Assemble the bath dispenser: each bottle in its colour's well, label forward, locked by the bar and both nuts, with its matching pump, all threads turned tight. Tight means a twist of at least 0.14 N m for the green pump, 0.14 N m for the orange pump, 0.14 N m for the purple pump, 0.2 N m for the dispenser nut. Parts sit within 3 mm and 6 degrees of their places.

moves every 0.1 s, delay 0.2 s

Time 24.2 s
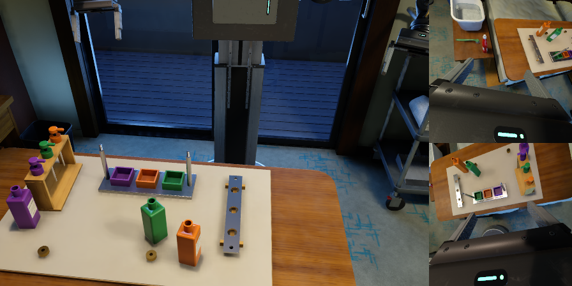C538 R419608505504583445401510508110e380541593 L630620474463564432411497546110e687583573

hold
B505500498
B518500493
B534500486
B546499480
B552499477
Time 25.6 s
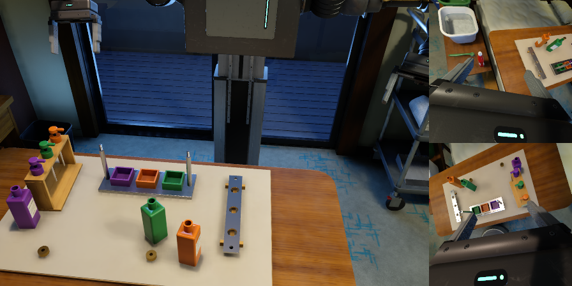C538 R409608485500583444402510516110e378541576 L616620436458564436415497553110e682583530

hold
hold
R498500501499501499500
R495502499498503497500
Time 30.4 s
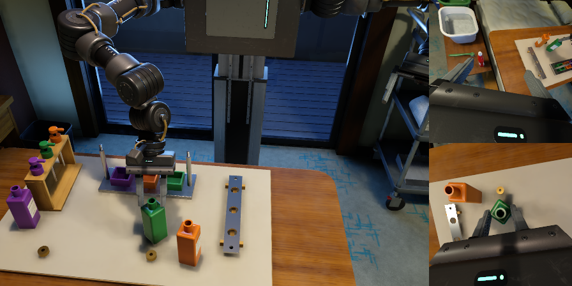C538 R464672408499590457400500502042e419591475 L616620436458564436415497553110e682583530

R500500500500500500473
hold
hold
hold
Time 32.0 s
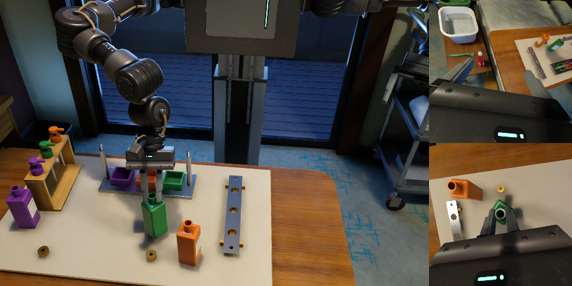C538 R465668413502590457400500495021e416588476 L616620436458564436415497553110e682583530

R509480548500479500500
R511482551501478500500
R512487553501477500500e476489519
R511492553501477500500 Le500500500
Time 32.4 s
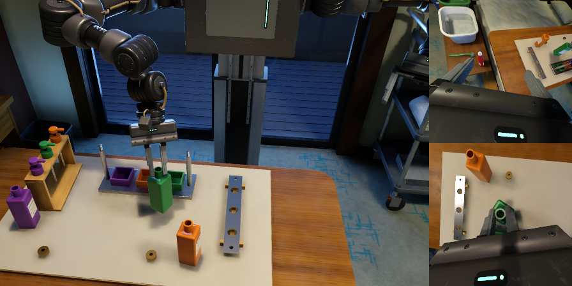C538 R467661428511590458404499473021e407585481 L616620436458564436415497553110e682583530

R510499550501478500500
R509502542501481499500
R506506532501486499500
R504503520500491499500
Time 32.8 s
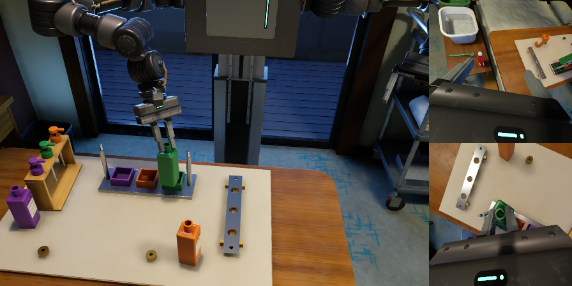C538 R471659450524590465418499443021e397583489 L616620436458564436415497553110e682583530

R503502510500495500500
hold
hold
hold
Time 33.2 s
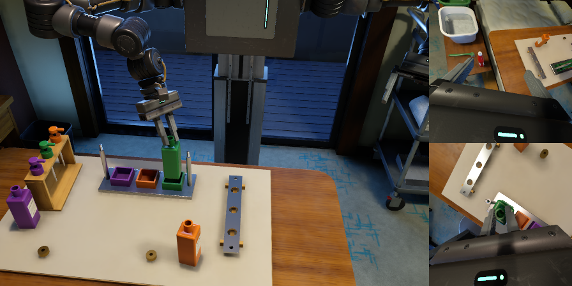C538 R472660455527590467423500436021e395584491 L616620436458564436415497553110e682583530

hold
R499501500
R500503500
R500506499500501500500
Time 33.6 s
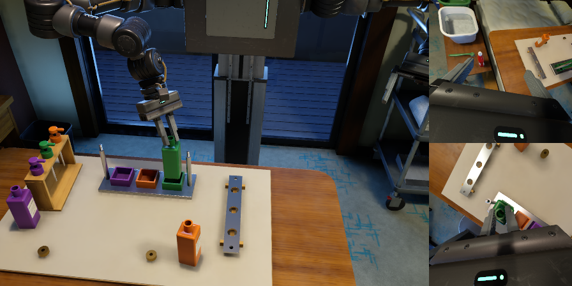C538 R472660455527590467423500436021e395584490 L616620436458564436415497553110e682583530

R500509499
R499512499
R499515500
R499515500
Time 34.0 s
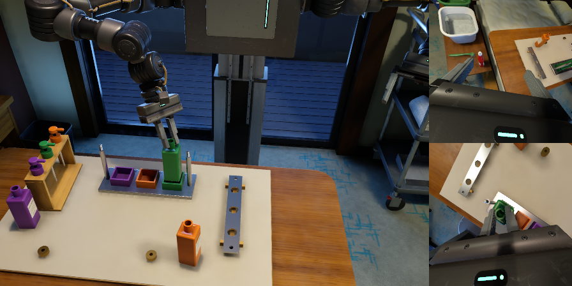C538 R472663455527590467423500437021e395587490 L616620436458564436415497553110e682583530

R500513500
R500509501
R500505500
R500502500
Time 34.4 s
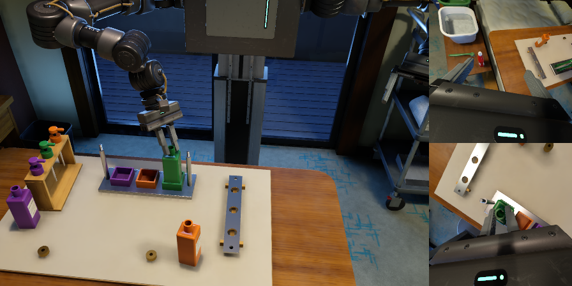C538 R472669455527590467423500437021e395591490 L616620436458564436415497553110e682583530

R500501500
hold
hold
R500500500501500500519
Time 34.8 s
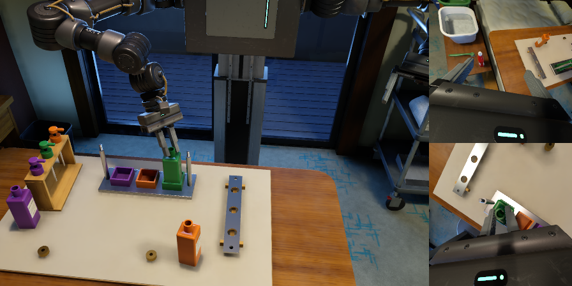C538 R472669455527590467423500437021e395591490 L616620436458564436415497553110e682583530

hold
hold
hold
hold
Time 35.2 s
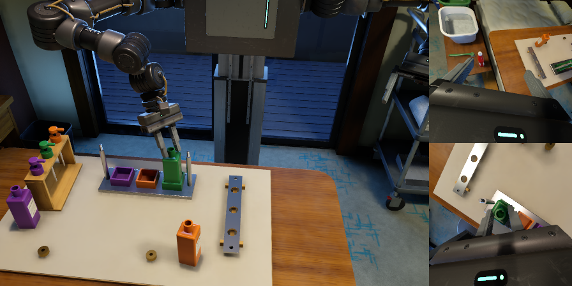C538 R472669455527591468423500437040e395591490 L616620436458564436415497553110e682583530

hold
R499498501
R498495502
R498490501500501500500
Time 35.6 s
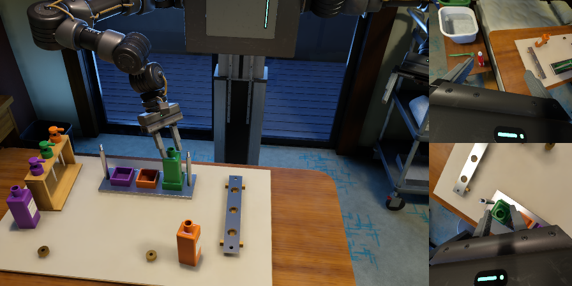C538 R472669455527591468423500437040e395591490 L616620436458564436415497553110e682583530

R498485498500503500500
R500481489500507500500
R504482478500512500500
R508487465499517500510
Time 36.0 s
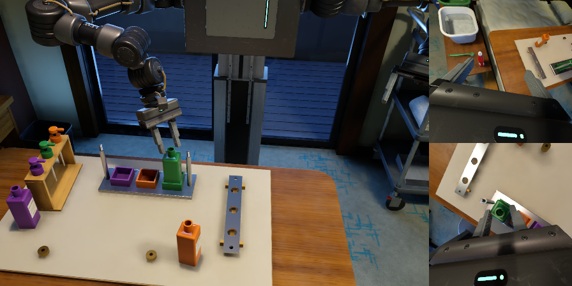C538 R471664454526591466420501440040e396587490 L616620436458564436415497553110e682583530

R512494455499521500500e534490473
R513499448500523500500e541494470
R514502446500524500500e546496470
R513504446499525500500
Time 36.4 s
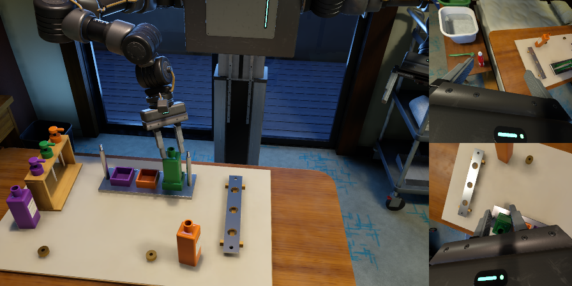C538 R475661440518590461409500459040e404584484 L616620436458564436415497553110e682583530

R513504447499525500500
R513505448499525500500
R514506447499525500500
R513505451499523501500
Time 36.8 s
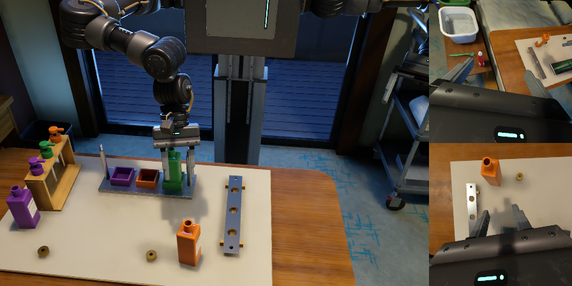C538 R481662419504590458400501492050e422583473 L616620436458564436415497553110e682583530

R511504456499520501500
R509503465499516500500
R506503476499512500500
R503502487499507500500
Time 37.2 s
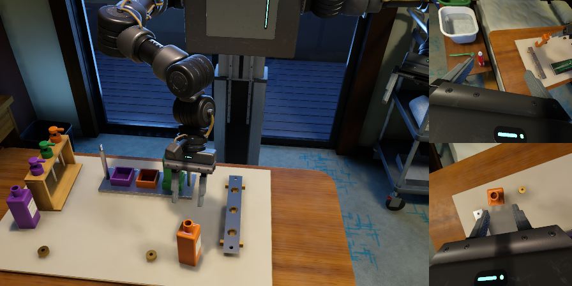C538 R487664399490590458403500524050e450586466 L617620436458564436415497553110e682583530

R501501494
R499500498
hold
hold
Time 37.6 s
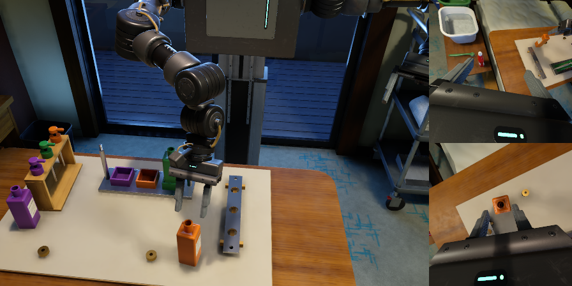C538 R488665395487590458405501530050e455587466 L616620436458564436415497553110e682583530

R500502499500500500492
R499504498
R498509496
R497512494500499501500
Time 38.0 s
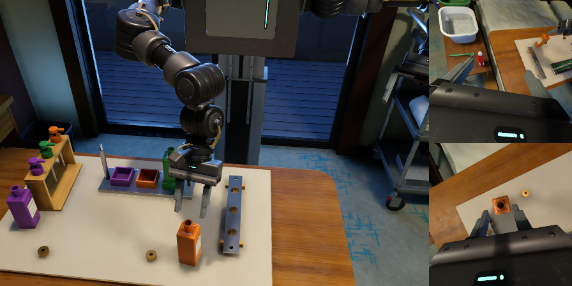C538 R488665395487590458405501530049e455588466 L616620436458564436415497553110e682583530

R496515493
R497514493
R497511495
R499507497
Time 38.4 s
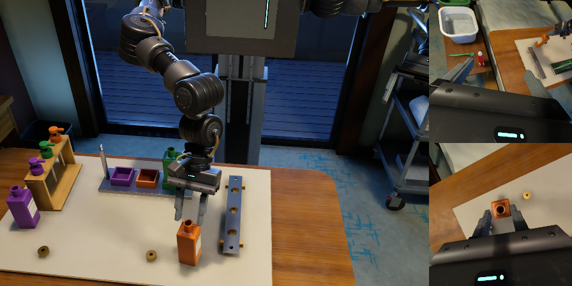C538 R487670393487590458405500530042e457590466 L616620436458564436415497553110e682583530

R499503499
hold
hold
R500500500500500500473
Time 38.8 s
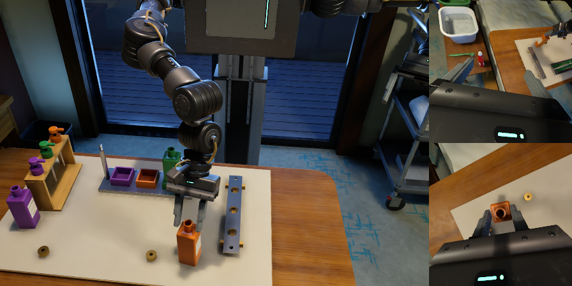C538 R486672391487590458404500530042e459593466 L616620436458564436415497553110e682583530

hold
hold
hold
hold
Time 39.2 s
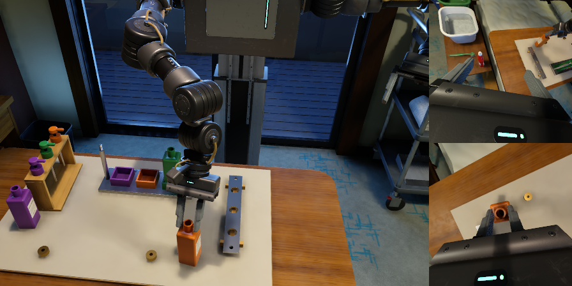C538 R486672391487590458404500530023e459593466 L616620436458564436415497553110e682583530

hold
R500500500500500500492
hold
hold
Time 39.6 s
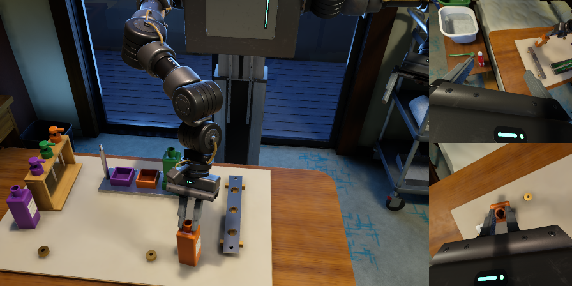C538 R486672391487590458404500530021e459593466 L616620436458564436415497553110e682583530

R499496501500499500500
R498492504500497500500
R494485511500492500500
R490479519500486500500
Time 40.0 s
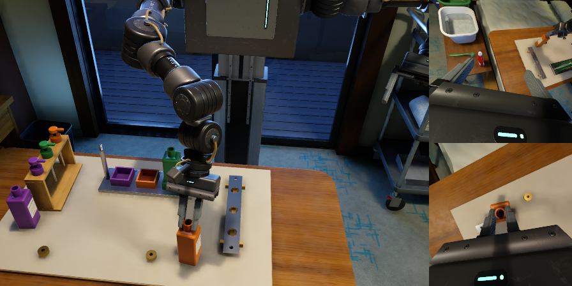C538 R486671392487590458404499528021e457592466 L616620436458564436415497553110e682583530

R485473528500478500500
R482470537500471499500
R479469544500466499500e424474525
R478469547500464500500e429476530
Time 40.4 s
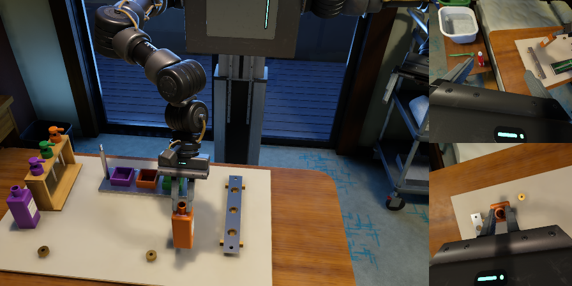C538 R481662402499590456400499501021e435584469 L616620436458564436415497553110e682583530

R479470548501464500500e436478534
R479470548501464500500e442481537
R478470548501464500500
R478470548500463499500
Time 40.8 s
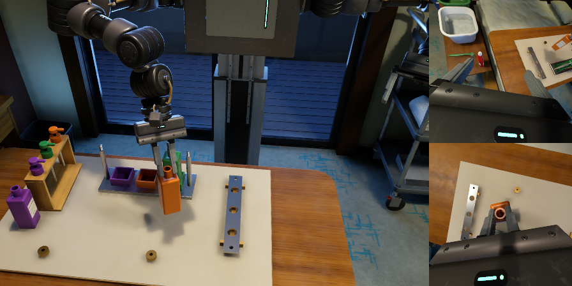C538 R473651418517590459408499460021e415577477 L616620436458564436415497553110e682583530

R477474549501463499500
R477479549501464500500
R479490547501466500500
R480502543500468500500
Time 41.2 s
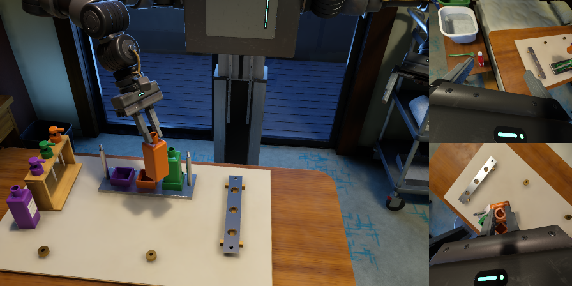C538 R464641437534590472438499421021e394571493 L616620436458564436415497553110e682583530

R483521536500473500500
R486535529501479500500e487517513
R490543520501485500500e492520506
R493541513500490500500e495519503
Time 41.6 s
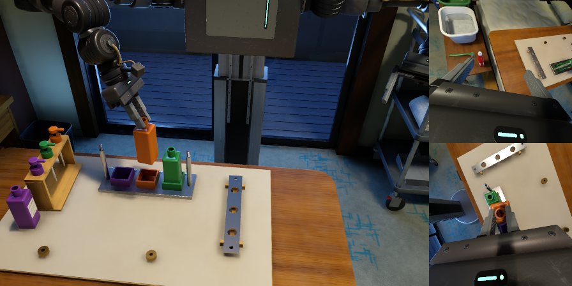C538 R455646454542590489477499403021e383575505 L616620436458564436415497553110e682583530

R496532508500494500500e497515501
R498520505500497500500
R499510503500498500500
hold
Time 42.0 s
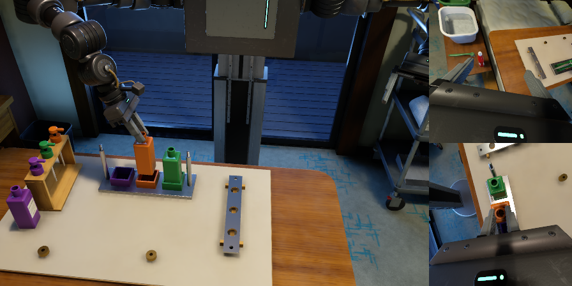C538 R453659458544590494487500401021e382581506 L616620436458564436415497553110e682583530

hold
hold
R500501500
R500503500
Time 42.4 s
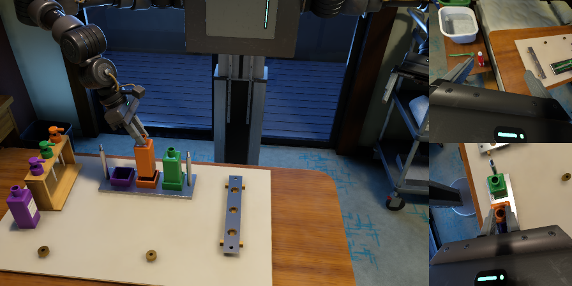C538 R453660458544590494488500401021e382581506 L616620436458564436415497553110e682583530

R499506500
R499509500
R499513500
R500515500
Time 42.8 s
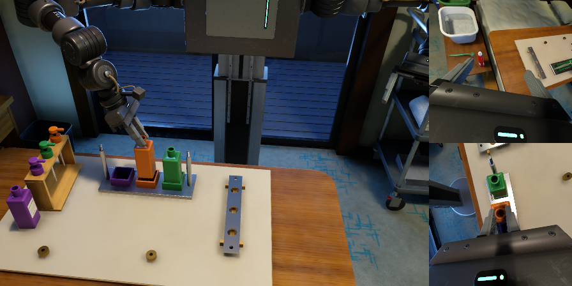C538 R453662458544590494488500401021e382582506 L616620436458564436415497553110e682583530

R500514500
R500512500
R500508501
R500506501
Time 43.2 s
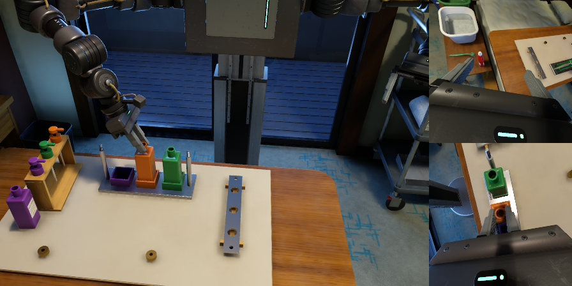C538 R453668458544590494488500401021e382586505 L616620436458564436415497553110e682583530

hold
hold
hold
R500500500500500500519
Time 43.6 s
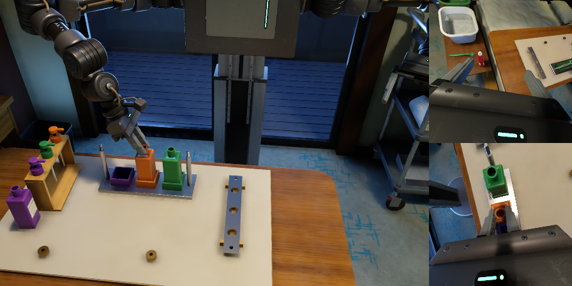C538 R453669458544590494488500401021e382587505 L616620436458564436415497553110e682583530

hold
hold
hold
hold
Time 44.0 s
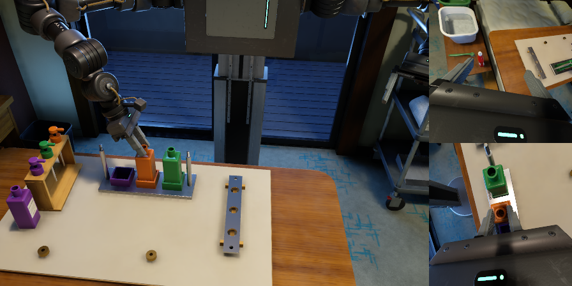C538 R453669458544590495488500401040e382587505 L616620436458564436415497553110e682583530

hold
R499498500
R498495500
R494490499500502500500
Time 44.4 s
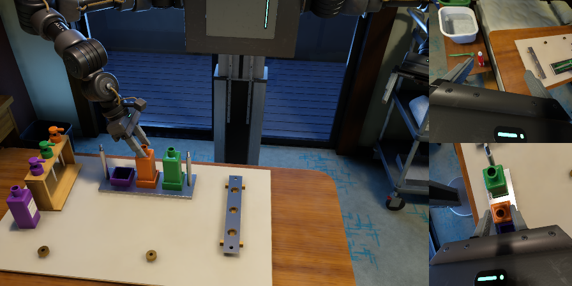C538 R453669458544590495488500401040e382587505 L616620436458564436415497553110e682583530

R489486498500505500500
R482484495500511500500
R476485491500517500500
R470487486501524500510
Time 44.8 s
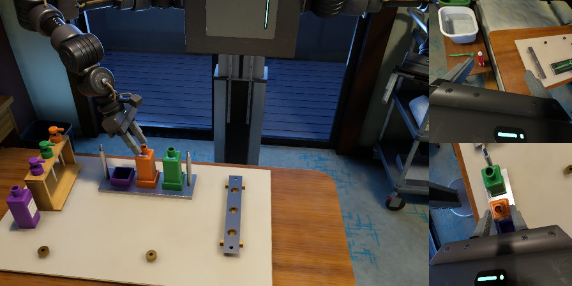C538 R450665457543590492483500401040e381585507 L616620436458564436415497553110e682583530

R467491483501530500500
R465493480500533500500
R464494480500535501500e494497513
R463494480500535501500e495495510
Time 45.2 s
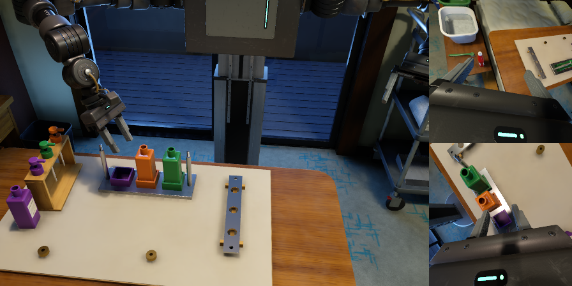C538 R438661451538590479451501413050e377583514 L616620436458564436415497553110e682583530

R463493480500535500500
R463493481500534500500
R463494482500534500500
R463494482500534501500
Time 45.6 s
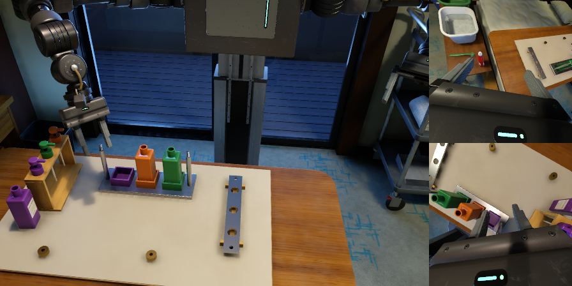C538 R422658442522590463413501450050e374582518 L616620436458564436415497553110e682583530

R463494482500534501500
R462495482500535501500
R462496483500534500500
R463497484500534500500e510494482
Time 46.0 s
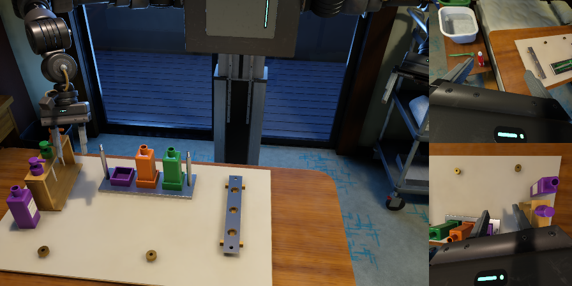C538 R409656435505590457401500489050e375582517 L616620436458564436415497553110e682583530

R463499484500534501500e512494480
R464502484500534501500e514498477
R464508485500534501500e516501475
R467514487500531500500e516507475
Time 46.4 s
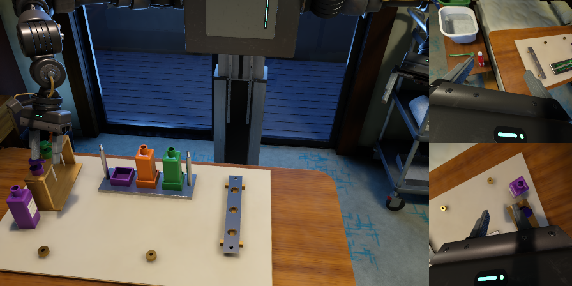C538 R394655429485590460407500536050e378580511 L616620436458564436415497553110e682583530

R471519489500526500500e516509476
R478520492500520500500
R486518495500513501500
R493511498500507501500
